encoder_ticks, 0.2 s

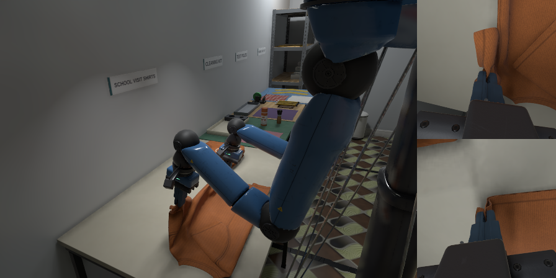R joints -1 -1 112 0 -98 90, 467 -211 55, 21 1 -98, -98 0 -21, 3. L joints -12 7 115 -1 -110 -85, 487 132 122, 21 -3 -98, -97 11 -21, 4. Torso joints 717. Base. Camera 79 704 619, 42 -83 -37, -90 -44 -3
2042,2033,3318,2051,932,3077,3,1910,2124,3357,2036,800,1082,4,717,0,0,2048

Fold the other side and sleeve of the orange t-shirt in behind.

2039,2011,3341,2047,951,3079,5,1899,2094,3399,2024,798,1116,0,717,0,0,2048
